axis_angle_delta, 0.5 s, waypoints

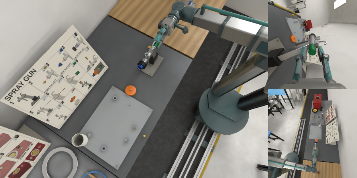R 187 -675 164, 100 -2 0, 0 -19 98, 35. Base. Camera 653 -533 856, -27 -16 -95, -51 86 0

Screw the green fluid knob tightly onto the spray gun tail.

position: 0.0 0.0 0.0; rotation: -1.00 0.02 0.00 68.5
base: 0.0 0.0 0.0
